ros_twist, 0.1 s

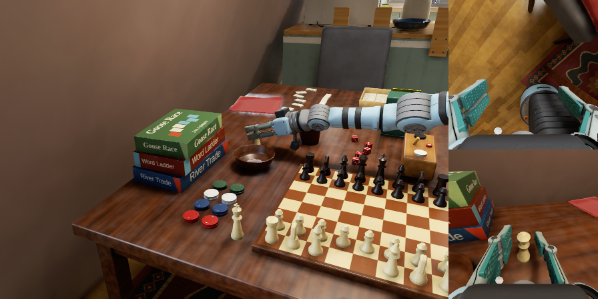R 434 -807 54, 51 -77 -37, -84 -55 0, 44. L 552 212 -3, 0 0 -100, 0 -100 0, 120. Camera 875 189 510, -28 -86 -43, -94 33 -3

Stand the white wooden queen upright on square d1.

right_twist: {linear: {x: 0.003, y: -0.002, z: 0.001}, angular: {x: 0.00, y: 0.00, z: 0.00}}
right_gripper: {position: 0.009}
left_twist: {linear: {x: 0.000, y: 0.000, z: 0.000}, angular: {x: 0.00, y: 0.00, z: 0.00}}
left_gripper: {position: 0.120}
